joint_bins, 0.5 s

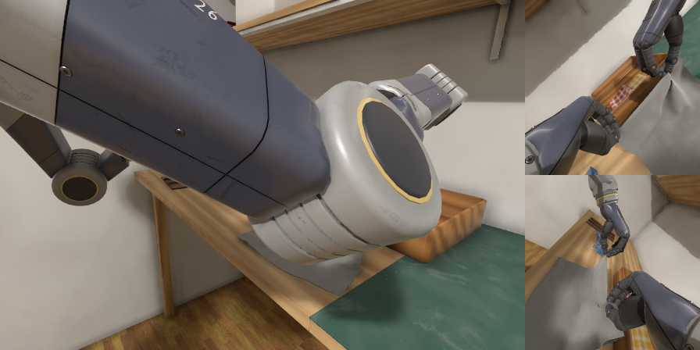R joints 13 63 -41 43 76 -76 -65, 639 -58 883, 3 14 -99, 24 96 14, 0, tips 16 42 121, 20 57 124, 4 57 124, -13 55 122, -28 56 109. L joints 18 33 -35 89 15 -64 7, 619 115 884, 24 -6 -97, -94 24 -25, 0, tips 16 -41 122, 21 -54 124, 4 -54 124, -13 -51 122, -27 -53 109. Torso joints 553. Base. Camera 198 -392 1070, 56 78 -27, 81 -58 1

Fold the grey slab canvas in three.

148 106 115 176 120 129 152 1 128 128 128 128 128 128 128 128 128 128 128 128 128 128 128 139 89 124 161 111 146 123 0 128 128 128 128 128 128 128 128 128 128 128 128 128 128 128 128 128 128 128
